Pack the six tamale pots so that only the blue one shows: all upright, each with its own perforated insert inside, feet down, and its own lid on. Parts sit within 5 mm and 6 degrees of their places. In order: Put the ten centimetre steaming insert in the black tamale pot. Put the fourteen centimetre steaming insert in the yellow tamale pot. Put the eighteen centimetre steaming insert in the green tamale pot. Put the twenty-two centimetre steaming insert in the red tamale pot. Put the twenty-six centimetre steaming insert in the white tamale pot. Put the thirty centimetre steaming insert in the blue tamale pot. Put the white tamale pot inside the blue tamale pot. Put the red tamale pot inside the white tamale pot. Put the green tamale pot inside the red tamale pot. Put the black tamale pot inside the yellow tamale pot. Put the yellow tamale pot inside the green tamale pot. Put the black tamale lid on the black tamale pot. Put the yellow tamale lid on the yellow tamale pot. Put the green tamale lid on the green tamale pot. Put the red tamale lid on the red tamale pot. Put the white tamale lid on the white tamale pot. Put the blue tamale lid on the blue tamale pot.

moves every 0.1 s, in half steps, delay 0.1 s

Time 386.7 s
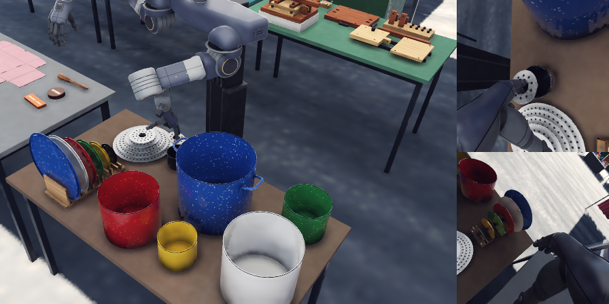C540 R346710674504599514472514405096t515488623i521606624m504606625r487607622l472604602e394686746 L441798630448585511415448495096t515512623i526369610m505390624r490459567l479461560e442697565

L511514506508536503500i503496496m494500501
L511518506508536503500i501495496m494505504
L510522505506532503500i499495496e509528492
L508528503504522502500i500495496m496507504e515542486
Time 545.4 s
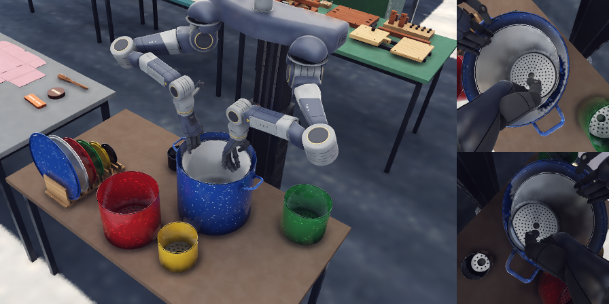C540 R470762585460583537570554455000t551587577i521597627m504599625r487600623l462611597e414700627 L528760543549582470563443447000t551414577i520402627m504402625r488402624l470392599e573693490

R411460455503492503500 L410460480500492497500e432480501
R405476452501490501500 L403476478499490499500e429490506
R404488450501490501500 L403490478499490499500e430498510
R405496452501490504500 L403500478500490500500e430502516
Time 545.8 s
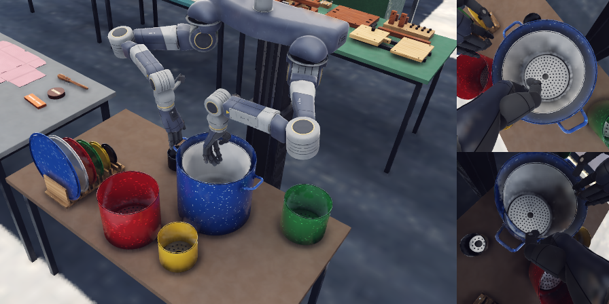C540 R452753575456583536572556459000t551587577i521596627m504598625r487600623l462611597e412691629 L509751539552581473565442452000t551414577i520402626m504403625r488402624l470391599e559689490

R408506452501490504500 L405508477500490500500e433502519
R407512450500490503500 L403514476500490500500e430504525
R405520452500490503500 L403522476499492501500e431508529
R408526452501490504500 L402528477499492501500e425512537
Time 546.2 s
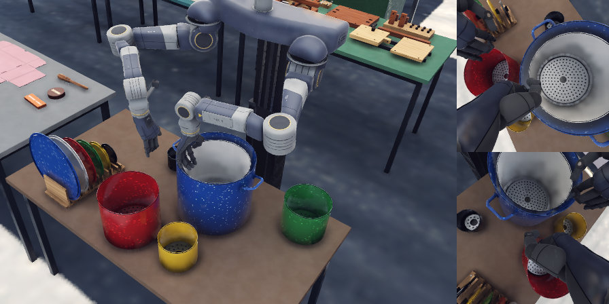C540 R431754564453582534574557465000t551586577i521596627m504598625r487600623l462611597e412689626 L487752533555580478568441457000t551414577i520402626m504403625r488402624l470391599e543689495

R410530453503490503500 L403534476499490501500e425512543
R412536453500490503500 L406540476499490501500
R418544456500490503500 L412548476499492501500
R425552461500492503500 L417556479500492500500
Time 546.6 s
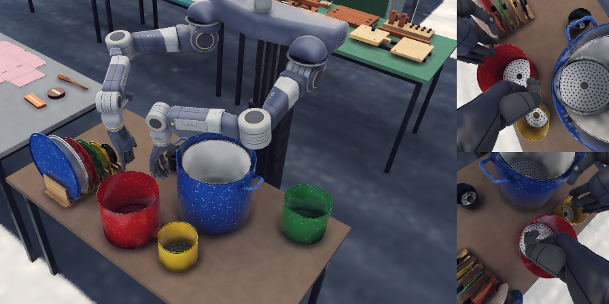C540 R410760553449580531576559471000t551586577i521596627m504598625r487600623l462611597e413691617 L466760528557580481571440462000t551414577i520402626m504403625r488402624l470391599e527692504

R442552470500494503500e516520450 L437556482499494501500
R467548482500496503500 L464550487499496501500
R488532493 L486534494
R500512500499498501500 L499514499
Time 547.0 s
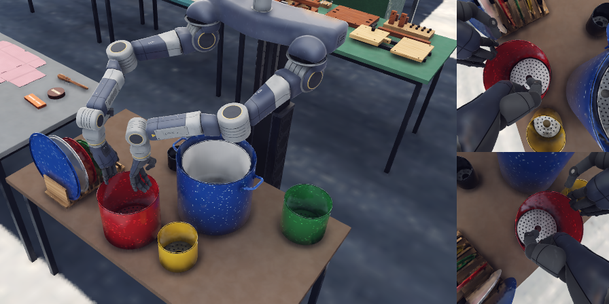C540 R396772546447580530576560475000t551586577i521596627m504598625r487600623l462611597e416696607 L451771525559579484572440465000t551414577i520402626m504403625r488402624l470391599e514697517

hold
R504498502
hold
hold
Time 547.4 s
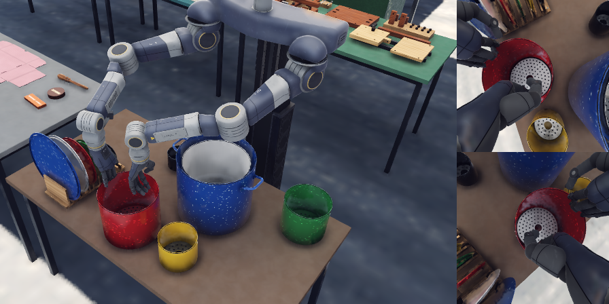C540 R396774546446579529576560475000t551586577i521596627m504598625r487600623l462611597e416697607 L450773525558580484572440465000t551414577i520402626m504403625r488402624l470391599e513698519

L506500500
R506498497 L507500499
hold
hold
